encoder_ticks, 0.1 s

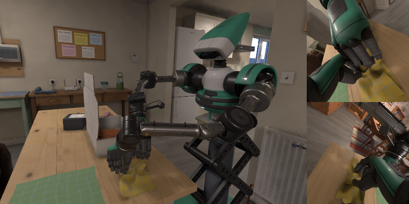R joints 98 17 -99 78 103 -44 -20, 536 98 876, 0 1 -100, 26 97 1, 28, tips 13 25 124, 22 69 126, 3 68 126, -12 68 122, -28 68 109. L joints 73 20 -49 48 87 -83 -73, 620 113 839, -1 -1 -100, 0 100 -1, 0, tips 14 -40 124, 21 -51 126, 4 -52 125, -13 -47 122, -28 -49 109. Torso joints 219. Base. Camera 796 638 1205, -47 -86 -21, -88 47 3
3160,2241,917,2939,3219,1548,1825,28,13,25,124,22,69,126,3,68,126,-12,68,122,-28,68,109,2875,2270,1487,2591,3038,1105,1218,0,14,-40,124,21,-51,126,4,-52,125,-13,-47,122,-28,-49,109,219,0,0,2048

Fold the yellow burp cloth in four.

3181,2257,896,2974,3180,1570,1918,29,14,25,124,21,69,125,3,68,125,-12,69,122,-27,71,109,2866,2267,1487,2584,3036,1114,1208,0,20,-76,104,19,-29,115,5,-41,119,-13,-47,122,-28,-49,109,219,0,0,2048
